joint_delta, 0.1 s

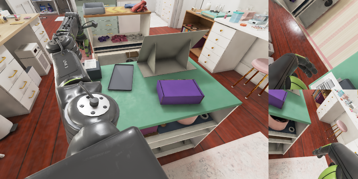R joints 102 59 -85 114 91 -67 18, 462 -173 936, 0 0 -100, 77 64 0, 96, tips 15 -12 123, 24 104 125, 6 106 126, -10 40 66, -21 39 60. L joints 73 97 -62 26 79 -76 5, 123 861 854, -7 -27 -96, -23 -93 28, 47, tips 15 -15 124, 24 -77 126, 6 -78 125, -10 -40 66, -21 -39 59. Torso joints 263. Base. Head 62 45. Camera 58 74 1239, 33 62 -71, 88 -47 0

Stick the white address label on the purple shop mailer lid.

Rt501500500i500502500m500500500r500500499l501500500 L503507485515510502510499t500500500i500500500m500500500r500500500l500500500 B500500500
